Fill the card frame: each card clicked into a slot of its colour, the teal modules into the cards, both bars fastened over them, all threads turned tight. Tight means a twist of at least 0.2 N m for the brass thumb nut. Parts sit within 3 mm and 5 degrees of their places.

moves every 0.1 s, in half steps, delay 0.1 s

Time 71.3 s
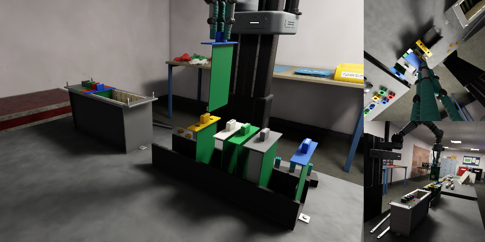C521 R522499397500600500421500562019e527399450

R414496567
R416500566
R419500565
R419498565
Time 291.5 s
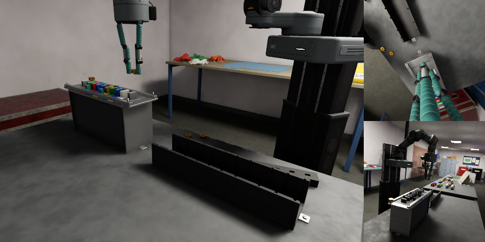C521 R463529432501600500474500403023e514444457

R478514476499478502500
R484520483499486502500
R488526488
R493524492
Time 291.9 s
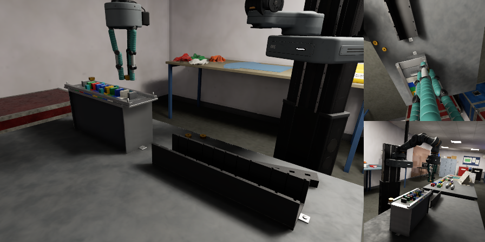C521 R459532428500600500485500401023e512450453

R495514496
R498506499
hold
R500502500
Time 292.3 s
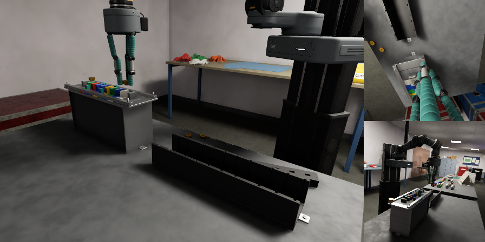C521 R458535427500600500485500401023e511453452

hold
R500500500501500498500
hold
hold
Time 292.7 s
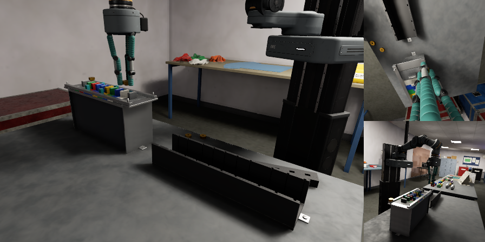C521 R458535427500600500485500401023e511454452

R501520503
R501538503
R501542503
R499534502
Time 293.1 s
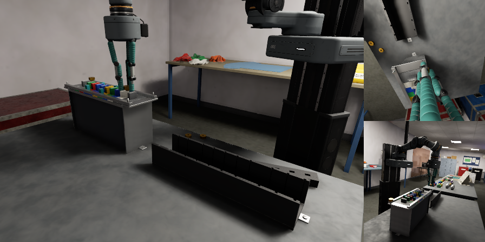C521 R458541428501600500485500401023e510456452

R500528500
R501524498
R500524500
R500520500
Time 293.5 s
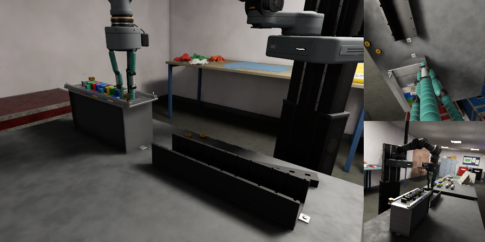C521 R458548428500600500485500401023e510459452

R500512500
R502508501
hold
hold
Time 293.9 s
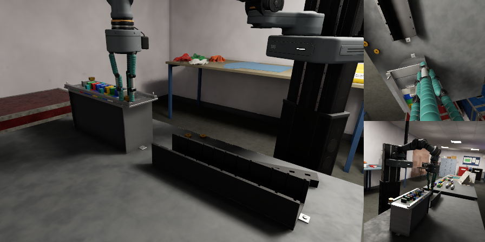C521 R458548428500600500485500401023e510460452

R502506501500504500500
R502506501500514500500
R502506501501550498500
R502506501501588498500e499510502
R502506501500608500500
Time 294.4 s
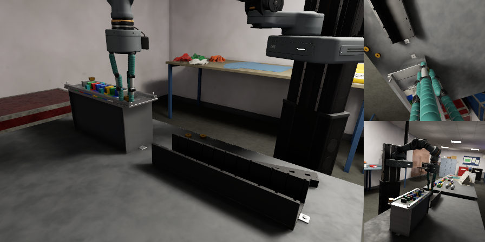C521 R458548428500600500460500408023e510460452

R502504501500610500500
R502504501501610498500
R502504501500612500500
R502504501500612500500
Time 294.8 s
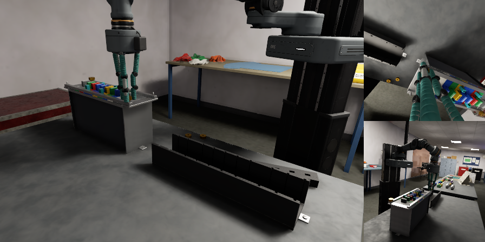C521 R458548428500600500409500458023e510460452

R502504501501612498500
R502504501501612498500e498506499
R502504501500610500500
R502504501500610500500
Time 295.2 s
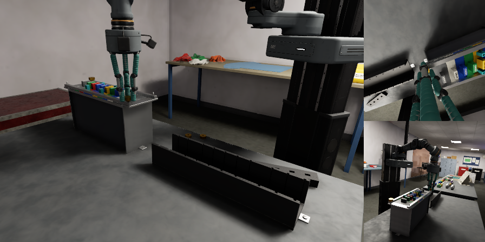C521 R458548428500600500413500549023e510459452

R502504501501610498500
R500504500501612498500
R502504501500612500500
R502504501502612501500e500502500
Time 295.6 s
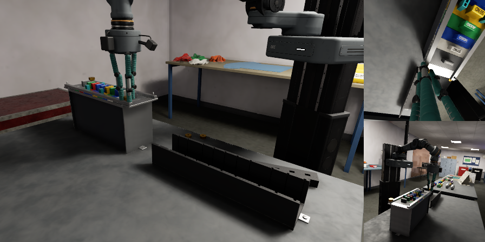C521 R458548428500600500467500594023e510459451

R502504501501612498500
R502504501500612500500
R502504501502612501500
R502504501500610500500
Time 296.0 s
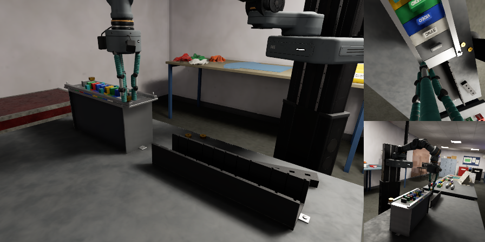C521 R458548428500600500548500588023e510458451

R502504501500610500500
R502504501503610499500
R502504501503612499500
R502504501502612501500
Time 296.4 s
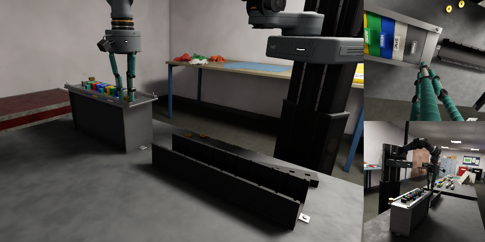C521 R458548428500600500597500524023e510458450

R502504501502610501500
R502504501503610499500
R502504501501610498500
R502504501502610501500
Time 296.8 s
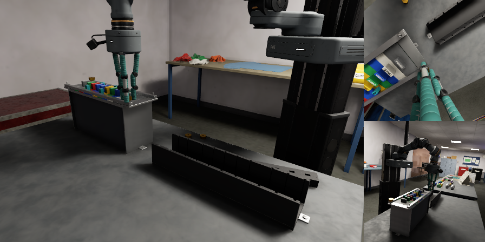C521 R458549428500600500583500444023e510457449

R502504501503602499510
R503504499501562498506
R502504501500512500500
R499500502500454500500
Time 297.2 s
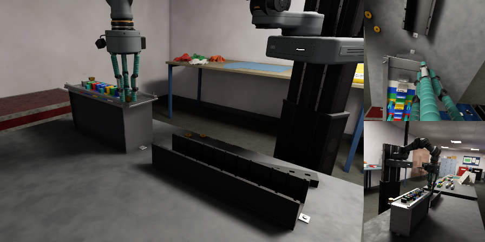C521 R458549428500600500529500404028e510457448

R500498500500410500500
R500500500500392500500
R500500500500390500500
R500500500500392500500
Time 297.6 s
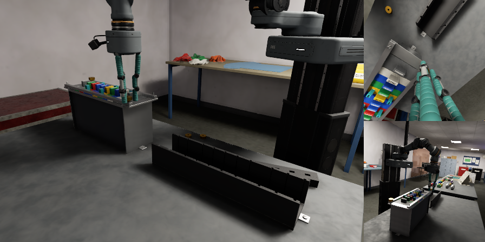C521 R458549428500600500575500434030e510457449

R500500500498390499500e495508511
R499500502498390499500
R497500501498390499500
R501500498500390500500
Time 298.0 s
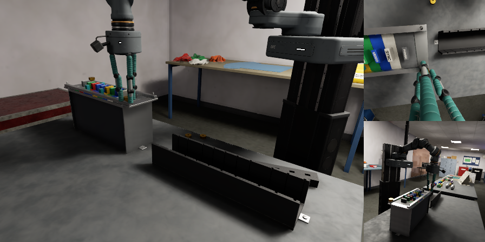C521 R458549428500600500598500521030e510458451

R501500498500392500500
R500500500498390499500
R499500502499390497500
R500500500501390498500
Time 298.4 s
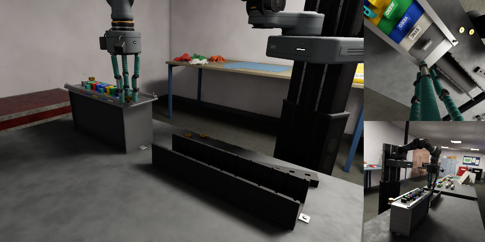C521 R458549428500600500559500581030e510458451

R501500498500392500500
R500500500498390499500
R499500502498390499500
R499500502498390499500
